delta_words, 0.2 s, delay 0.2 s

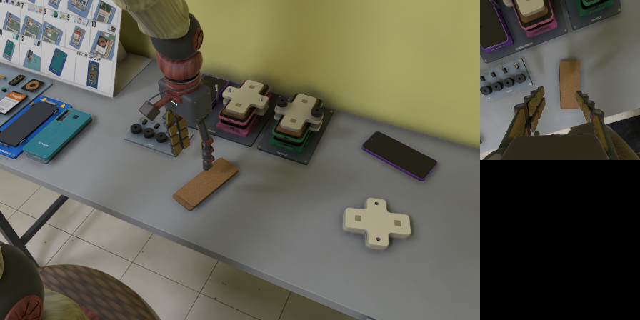R -111 662 638, 0 100 1, 74 1 -67, 69. Base. Camera 744, -2 73 68, 100 2 0

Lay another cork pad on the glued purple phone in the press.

R right 2 down 28 near 41 tipnear 1
